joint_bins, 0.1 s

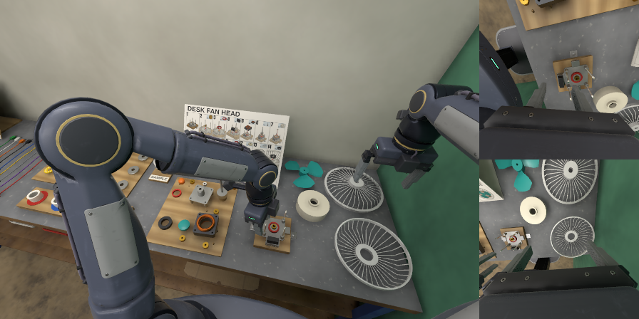R joints -18 17 -20 83 -14 80 1, 465 -281 284, 0 0 -100, -1 -100 0, 110. L joints -21 30 15 111 -22 50 125, 360 7 142, -3 -13 -99, 96 -27 0, 50. Torso joints 515. Base. Camera 52 15 711, 69 14 -71, 19 -98 0

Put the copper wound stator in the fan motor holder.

128 128 128 128 128 128 128 255 135 125 130 129 127 132 109 193 128 128 128 128
